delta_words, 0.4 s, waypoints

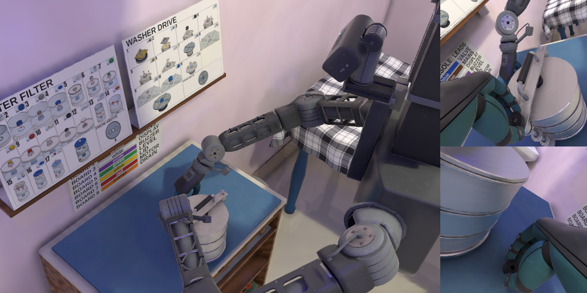R -24 1340 1135, 0 100 0, -82 0 -58, 19, tips 15 29 124, 24 63 125, 7 65 125, -10 40 59. L -34 1191 919, 0 100 0, 3 0 -100, 20, tips 15 -30 124, 23 -65 125, 6 -64 125, -10 -41 58. Base. Camera 1390, 5 68 73, 100 -7 0

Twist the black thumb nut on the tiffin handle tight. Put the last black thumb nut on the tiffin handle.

R right 12 up 82 near 7 tipaway 0 close 15t501512497i499494499m500494498r500501497 L right 1 up 1 away 1 cw 29 close 14t501488496i499507498m500506497r500499498 B500500500
